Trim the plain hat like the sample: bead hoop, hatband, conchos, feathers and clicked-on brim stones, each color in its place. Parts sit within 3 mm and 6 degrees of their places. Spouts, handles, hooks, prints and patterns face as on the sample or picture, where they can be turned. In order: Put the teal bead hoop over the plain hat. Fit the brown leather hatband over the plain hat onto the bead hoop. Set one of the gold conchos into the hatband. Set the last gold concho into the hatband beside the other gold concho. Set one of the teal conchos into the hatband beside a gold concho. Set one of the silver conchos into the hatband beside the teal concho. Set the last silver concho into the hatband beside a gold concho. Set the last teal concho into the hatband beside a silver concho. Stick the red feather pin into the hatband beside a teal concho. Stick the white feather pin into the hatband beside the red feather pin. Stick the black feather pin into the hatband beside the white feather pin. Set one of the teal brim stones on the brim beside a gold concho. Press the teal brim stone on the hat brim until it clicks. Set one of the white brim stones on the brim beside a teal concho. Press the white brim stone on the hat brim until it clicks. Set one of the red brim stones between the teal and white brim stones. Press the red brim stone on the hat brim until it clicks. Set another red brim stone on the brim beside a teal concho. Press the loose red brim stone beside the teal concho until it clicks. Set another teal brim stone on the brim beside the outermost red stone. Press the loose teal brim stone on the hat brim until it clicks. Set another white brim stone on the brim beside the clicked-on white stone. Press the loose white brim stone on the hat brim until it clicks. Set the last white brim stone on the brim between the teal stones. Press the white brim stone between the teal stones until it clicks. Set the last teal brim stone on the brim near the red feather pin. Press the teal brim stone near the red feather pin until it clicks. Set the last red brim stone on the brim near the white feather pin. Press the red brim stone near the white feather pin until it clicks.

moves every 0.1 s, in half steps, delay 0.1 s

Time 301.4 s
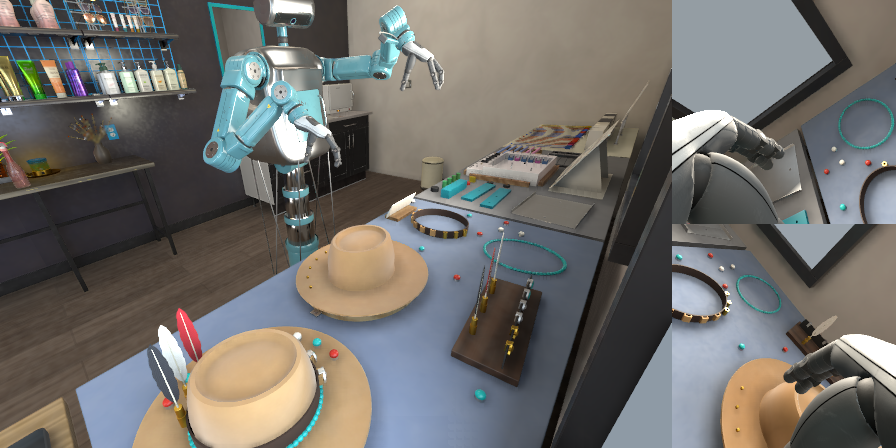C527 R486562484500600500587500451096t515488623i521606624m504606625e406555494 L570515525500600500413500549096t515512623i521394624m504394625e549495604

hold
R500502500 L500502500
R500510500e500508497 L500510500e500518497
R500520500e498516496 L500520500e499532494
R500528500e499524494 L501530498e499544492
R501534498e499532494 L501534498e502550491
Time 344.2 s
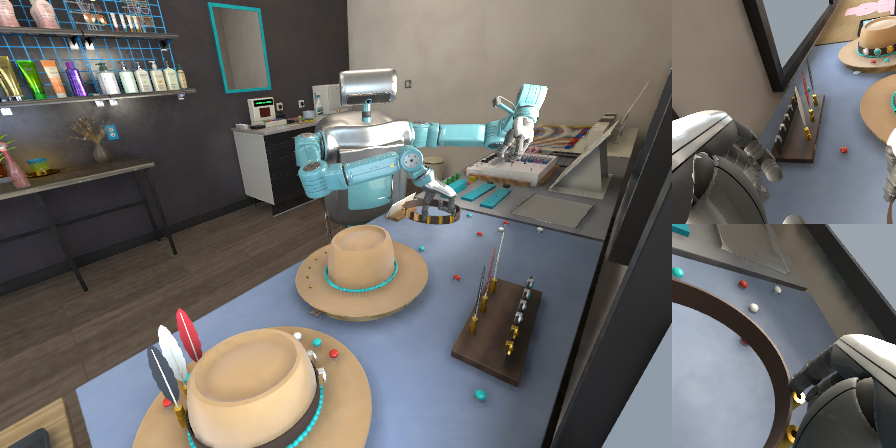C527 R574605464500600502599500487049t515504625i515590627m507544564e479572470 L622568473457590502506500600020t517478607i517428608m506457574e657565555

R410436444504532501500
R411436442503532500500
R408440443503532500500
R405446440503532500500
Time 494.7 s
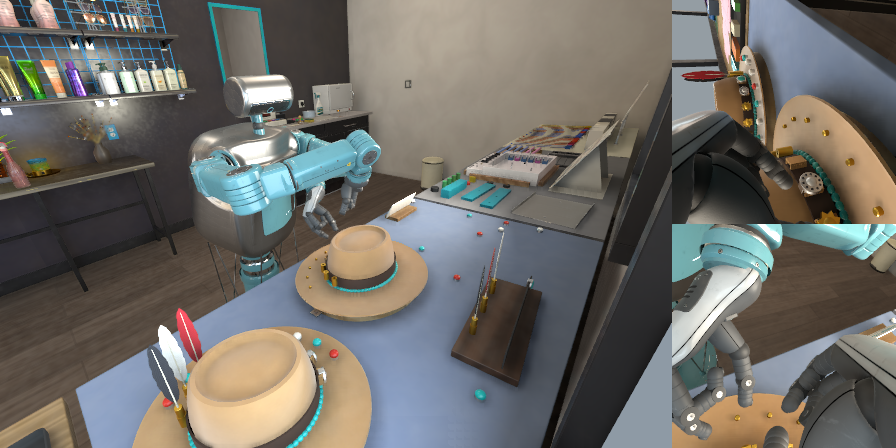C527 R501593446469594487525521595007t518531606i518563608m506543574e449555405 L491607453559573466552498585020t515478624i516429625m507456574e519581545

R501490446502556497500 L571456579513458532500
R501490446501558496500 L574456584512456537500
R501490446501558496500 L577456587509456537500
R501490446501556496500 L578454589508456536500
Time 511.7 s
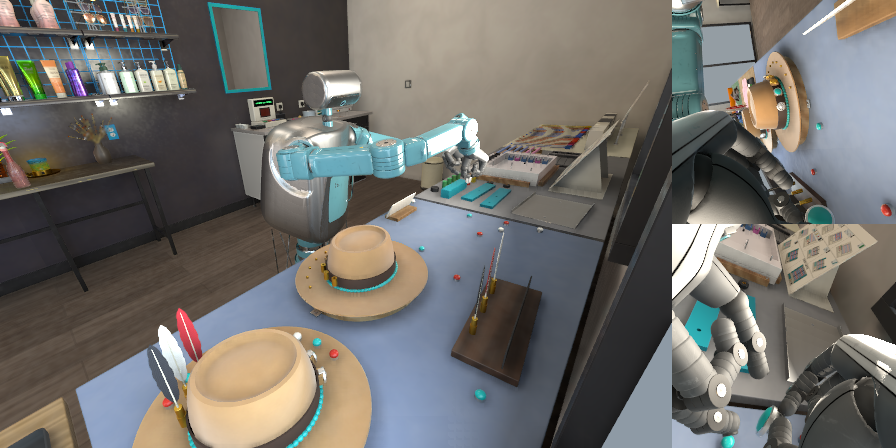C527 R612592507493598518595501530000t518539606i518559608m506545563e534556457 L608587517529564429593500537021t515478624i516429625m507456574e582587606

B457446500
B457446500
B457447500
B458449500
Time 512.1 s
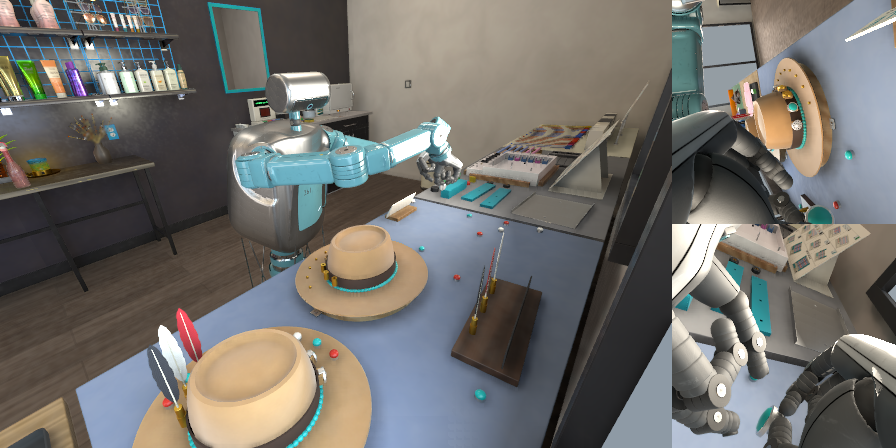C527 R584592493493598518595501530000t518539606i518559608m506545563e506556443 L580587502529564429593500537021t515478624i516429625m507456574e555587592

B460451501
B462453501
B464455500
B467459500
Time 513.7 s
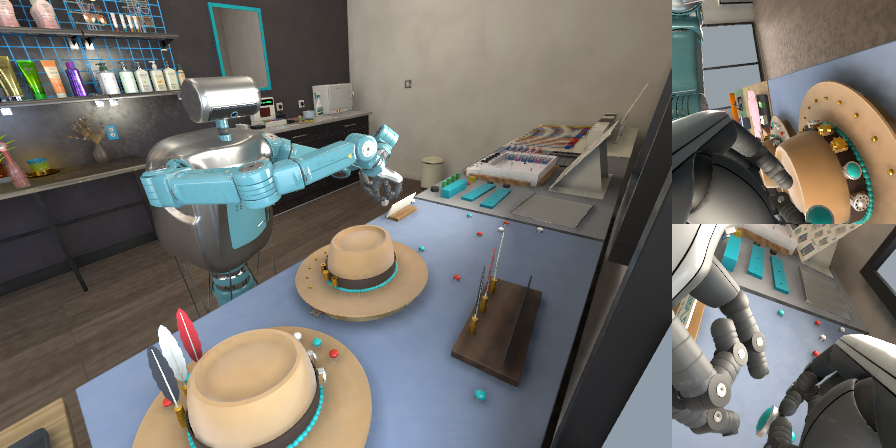C527 R534592467493598518595501531000t518539606i518559608m506545563e452556415 L530587476529564429593500538021t515478624i516429625m507456574e500587564

hold
L505506494502502501500
L508512486504504501500
L513518480506504502500
L514520478506502502500
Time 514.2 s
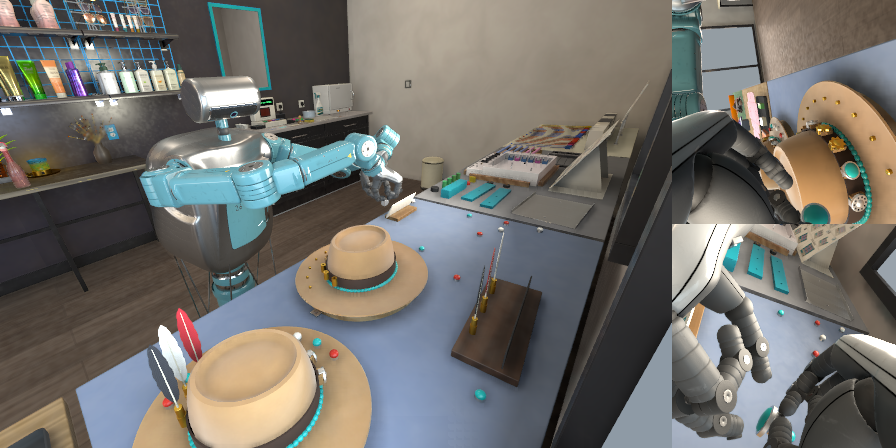C527 R534592467493598518595501531000t518539606i518559608m506545563e452556415 L531588475527565429593500536021t515478624i516429625m507456574e501587562

L512518481
L507514485
L503508490
Rt500506496 L501504496
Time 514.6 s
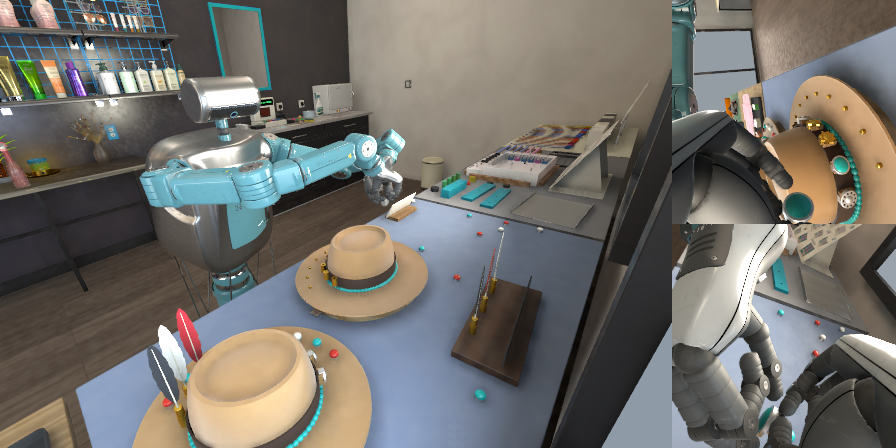C527 R534592467493598518595501531000t518539606i518559608m506545563e452556415 L533592471526567431594500535021t515478624i516429625m507456574e502586557

hold
hold
hold
hold
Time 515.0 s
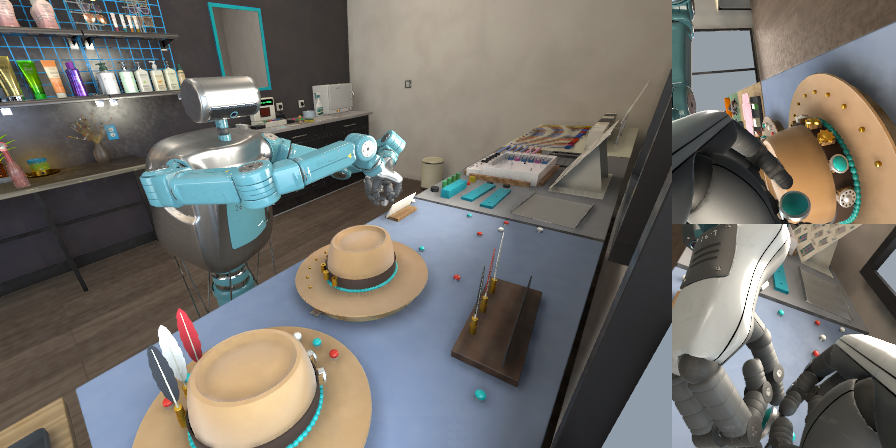C527 R534592467493598518595501531000t517539606i518559608m506545563e452556415 L533593470526567431594500535021t515478624i516429625m507456574e502586556

L502500501
hold
hold
L500498500
hold
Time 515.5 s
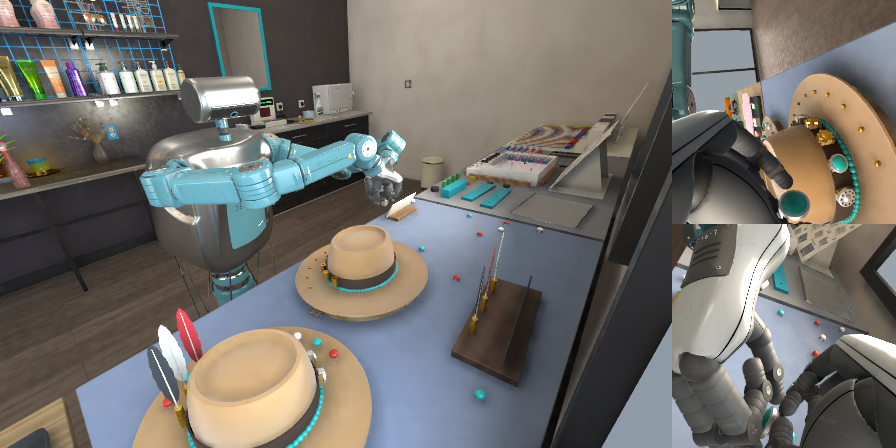C527 R534592467493598518595501531000t517539606i518559608m506545563e452556415 L533593470526567431594500535021t515478624i516429625m507456574e502586556

Lt500497500i500502500
Lt500495500i500504500
Lt500495500
Lt500495500i500504500
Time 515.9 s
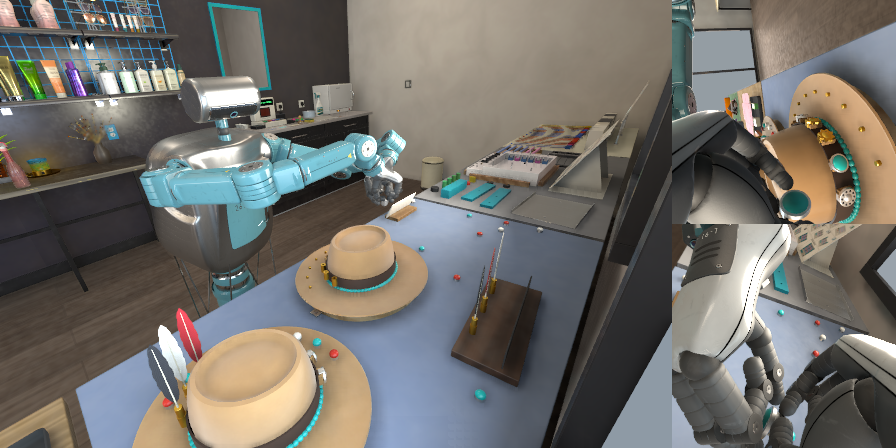C527 R534592467493598518595501531000t517539606i518559608m506545563e452556415 L533593470526567431594500535017t515475624i516430625m507456574e502586556

Lt500496500i500504500
Lt500496500i500504500
Lt500501500i499500500
Lt500495498i500505498m500500499
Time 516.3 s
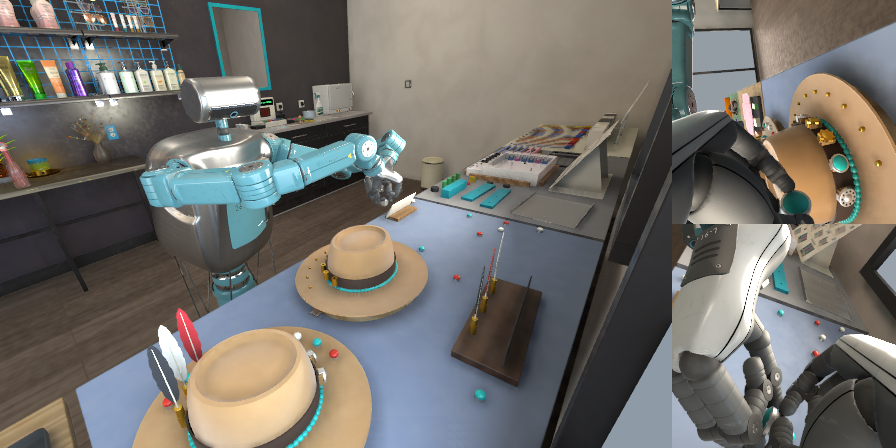C527 R534592467493598518595501531000t517539606i518559608m506545563e452556415 L533593470526567431594500535011t515471625i516433626m507456574e502586556

Lt501489497i502511497m500500497
Lt501485496i502515496
Lt501486496m500500497
Lt501486496m500500497
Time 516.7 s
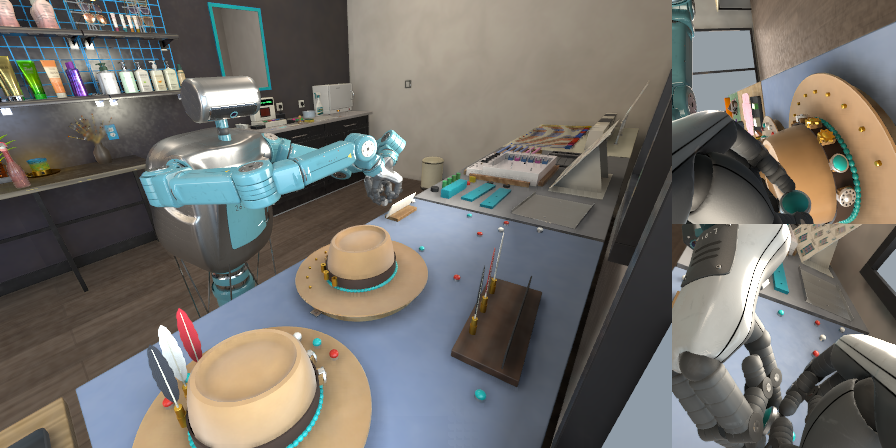C527 R534592467493598518595501531000t517539606i518559608m506545563e452556415 L533593470526567431594500535009t515470624i516435625m507456572e502586556

Li502514496m500500497
Lm500500497
Lm500500497
Rt501504497i501496498
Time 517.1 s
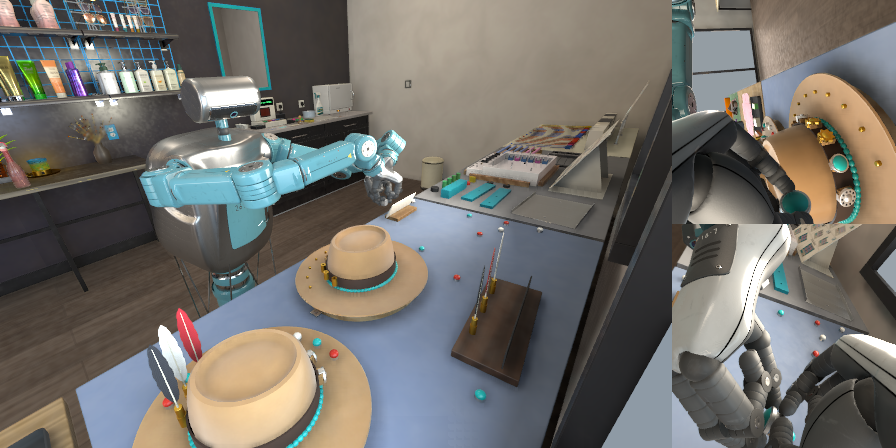C527 R534592467493598518595501531000t517539606i518559608m506545563e452556415 L533593470526567431594500535009t515469624i515435625m507456568e502586556

Rt500501499i500499499 Lm500500497
Rt500499500i500501500
Ri500502500 Lm500500497
Rt500497500i500502500
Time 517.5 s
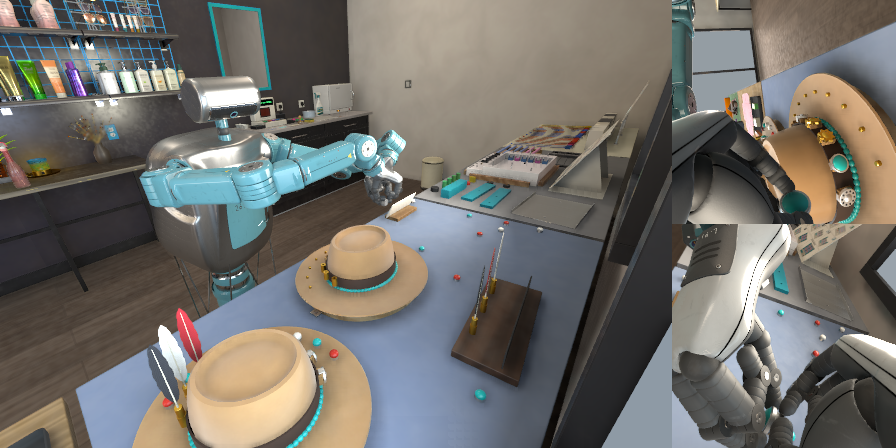C527 R534592467493598518595501531000t517539606i518560608m506545563e452556415 L533593470526567431594500535009t515469624i515435625m507456565e502586556

Rt500493500i499504500m500499504
Rt500494501i499502500m500499507
Rm500498507
R500498500t500498501m500500506 L499498502
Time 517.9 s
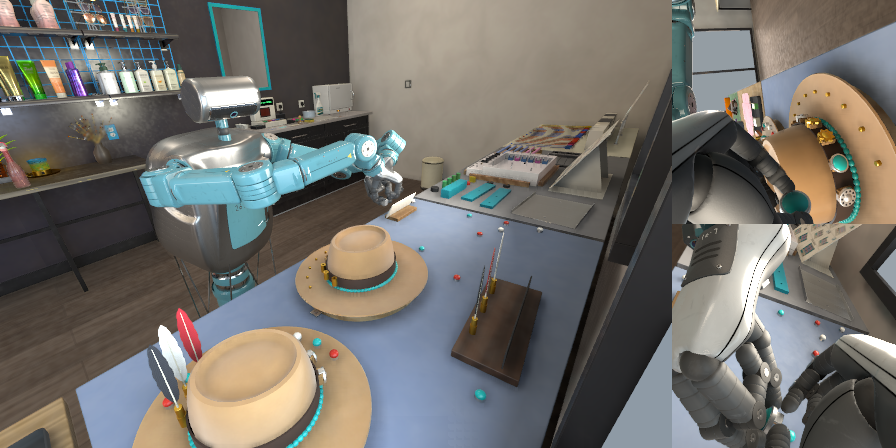C527 R534592467493598518595501531006t517533606i518563608m506544568e452556415 L533593470526567431594500535009t515469624i515435625m507456563e502586556

R501484498m500500504 L493490510
R499470492t500499500 L483480512501496498500
R488462476502498504500m500500502 L463480492502486494500
R474462455504498508500 L445486466502474491500
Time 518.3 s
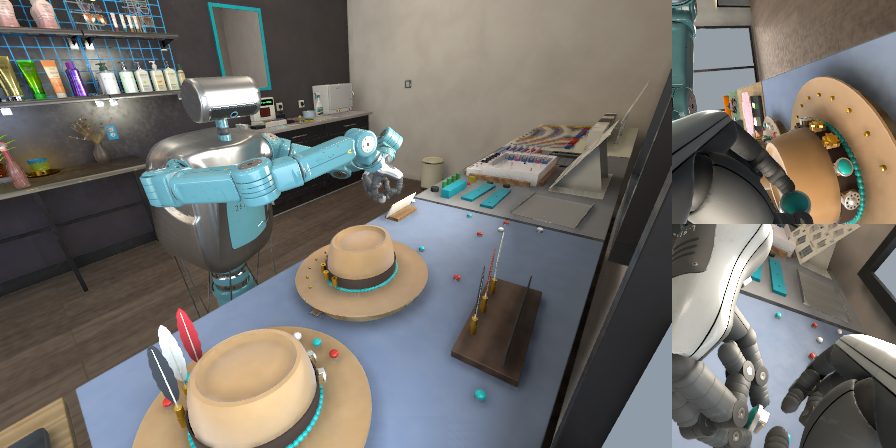C527 R534588465492598518595502531007t517531607i518563608m506543573e452555415 L531590472529567432593499538009t515469624i515435625m507456563e501586558

R452476431506498512500 L425492440504466488500
R433494416509496517500 L411496425505460486500
R425504407510496520500e450512417 L401498415507454485500
R423506406510496520500e444510422 L397502411508452486500
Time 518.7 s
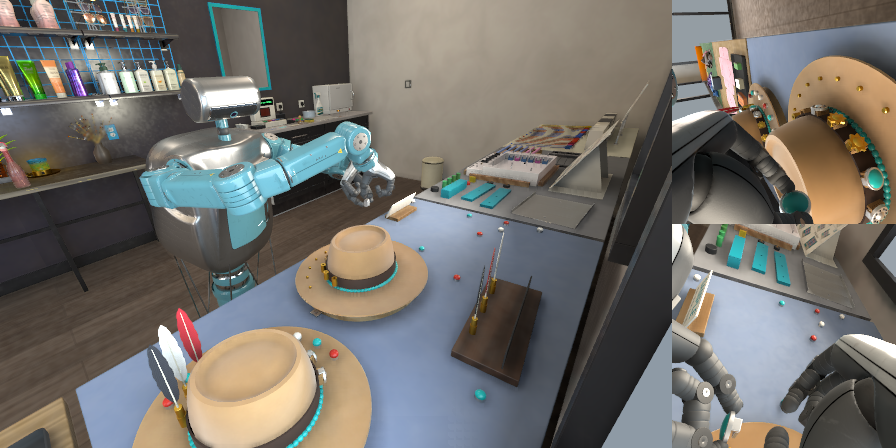C527 R522584451483596523594509533007t517531607i518563608m506543574e446554403 L515589459552566445579488560009t515469624i515435625m507456563e501588559

R423504409510496520500 L398512410510452487500
R427504411510496520500 L404526412510452487500
R435506423507498518500 L412548421508456489500
R447504437506498515500 L426566431509460492500
